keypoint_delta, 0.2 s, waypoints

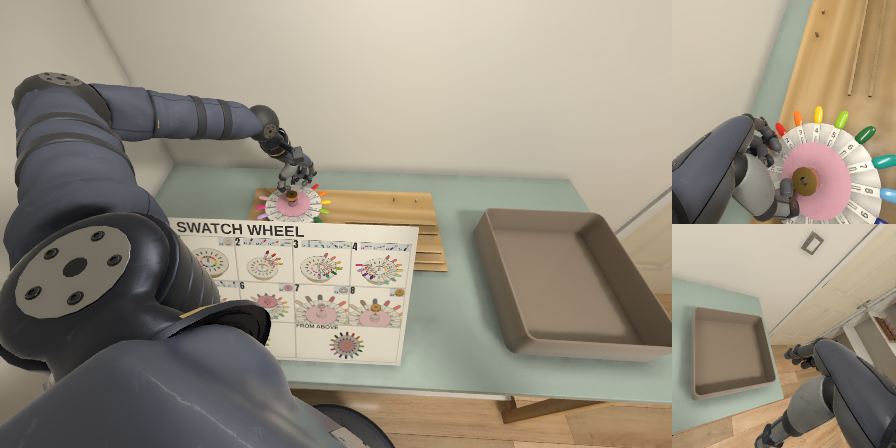R 422 231 114, 0 100 0, 68 0 74, 96, tips 15 -12 123, 21 106 124, 4 106 125, -13 107 122, -28 104 102. L -107 568 572, -18 97 -18, -70 -26 -67, 22, tips 14 -21 107, 17 -72 107, 6 -44 74, -10 -40 66, -22 -39 59. Base. Head 43 51. Camera 649, 0 78 62, 100 0 0

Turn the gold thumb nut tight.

R502501500500499499500500499 L511500498521502489501500494t501499500i500500500m500500499r500500500l500500499 B500500499 E500500
